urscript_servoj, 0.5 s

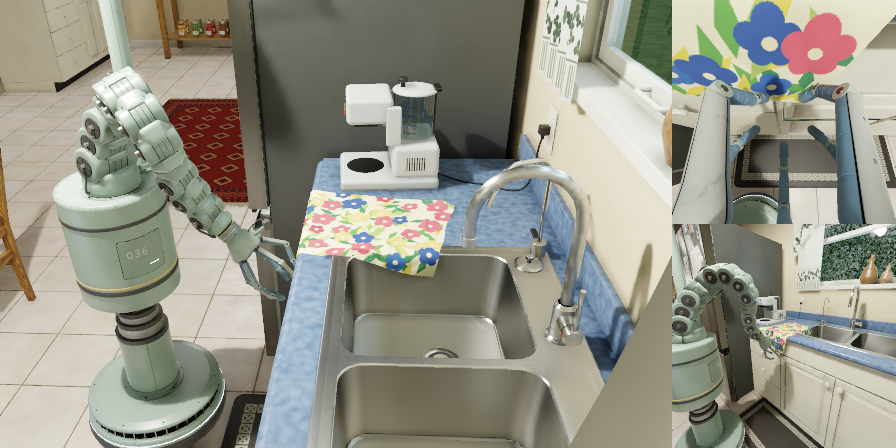R joints -15 17 16 35 -23 -14 106, 474 241 787, 46 47 -75, -1 -85 -53, 77, tips 0 -45 192, 43 -14 191, 26 36 191, -26 36 192, -43 -14 191. Torso joints 112. Camera 1551 -505 1707, -66 56 -49, 66 75 -2
servoj([-0.2677, 0.2906, 0.2717, 0.6187, -0.4000, -0.2413, 1.8489])
rq_move(147)
set_thumb([0.000, -0.045, 0.192])
set_index([0.043, -0.014, 0.191])
set_middle([0.026, 0.036, 0.191])
set_ring([-0.026, 0.036, 0.192])
set_little([-0.043, -0.014, 0.191])
set_torso([0.112])

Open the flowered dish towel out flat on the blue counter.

servoj([-0.3070, 0.3173, 0.3217, 0.6005, -0.5008, -0.2605, 1.8516])
set_index([0.042, -0.013, 0.192])
set_little([-0.043, -0.013, 0.191])
